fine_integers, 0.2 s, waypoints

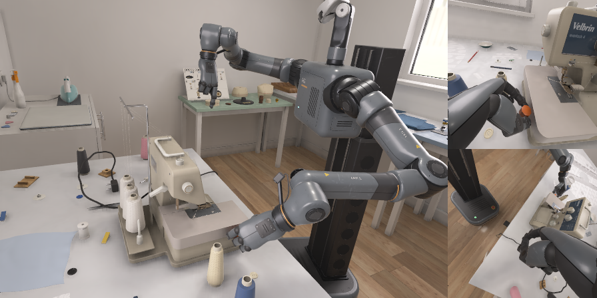R 521 -89 1073, 22 -52 -83, -16 82 -55, 0, tips 35 77 95, 30 110 121, 6 40 65, -13 38 60. L 463 451 813, 24 -62 -75, -86 -49 14, 7, tips 16 -30 123, 25 -61 125, 6 -45 64, -14 -43 57. Base. Camera 605 1051 1312, -14 -91 -38, -99 12 6
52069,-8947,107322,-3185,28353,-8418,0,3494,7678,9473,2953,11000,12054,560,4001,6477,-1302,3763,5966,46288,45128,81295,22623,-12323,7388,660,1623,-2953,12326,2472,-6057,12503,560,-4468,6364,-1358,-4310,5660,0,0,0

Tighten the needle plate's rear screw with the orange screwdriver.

52082,-8931,107310,-3188,28355,-8408,0,3485,7665,9430,2939,10962,12061,560,4003,6468,-1281,3768,5956,46222,45043,81348,22844,-12455,7139,0,2008,-4329,11944,2369,-4650,11961,560,-4469,6356,-1349,-4318,5663,0,0,0
